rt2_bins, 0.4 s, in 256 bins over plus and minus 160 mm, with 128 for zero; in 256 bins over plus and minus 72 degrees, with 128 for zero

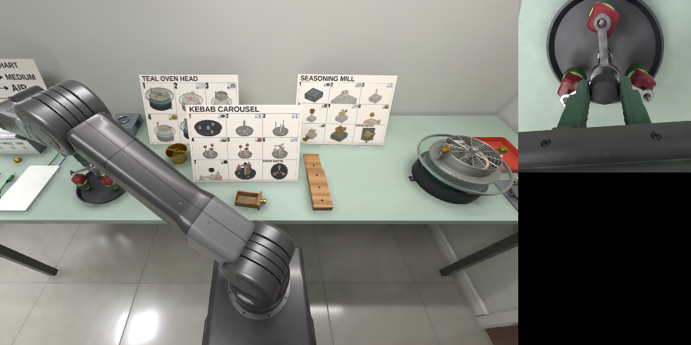R 444 615 1009, 0 0 -100, 86 50 0, 31. Base. Head 0 50. Camera -92 4 1577, 64 0 -77, 0 -100 0

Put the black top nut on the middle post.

0 129 126 126 128 127 128 197 128 128 128 128 128
